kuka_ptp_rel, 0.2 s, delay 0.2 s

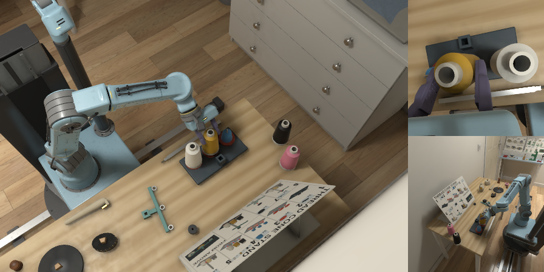R joints -20 16 53 99 -80 80 -111, 390 381 121, 66 -1 -76, 0 -100 0, 47. Torso joints 178. Base. Camera 846 40 1228, -37 28 -88, 61 79 -1

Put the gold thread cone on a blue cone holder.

PTP_REL {A1 1.30, A2 0.72, A3 1.96, A4 0.48, A5 -1.30, A6 0.58, A7 0.84}
GRIP(57.6)
